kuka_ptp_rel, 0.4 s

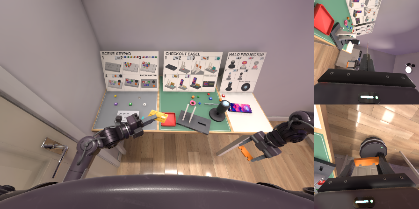R joints 12 82 -43 82 -69 16 -27, 297 -475 86, -14 34 -93, -93 -36 0, 73. L joints -22 16 -4 118 -50 2 -69, 406 15 254, 50 -86 -9, 17 0 98, 0. Torso joints 853. Base. Head 0 54. Camera 124 2 754, 58 0 -81, 0 -100 0

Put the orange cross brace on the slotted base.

R: PTP_REL {A1 -0.07, A2 0.07, A3 0.00, A4 0.08, A5 0.09, A6 0.05, A7 0.04}
R: GRIP(63.1)
L: PTP_REL {A1 -0.05, A2 0.01, A3 0.01, A4 0.05, A5 0.01, A6 0.01, A7 -0.01}
L: GRIP(0.4)
SET_base({forward -6.1, left 20.9, turn_left -0.86})
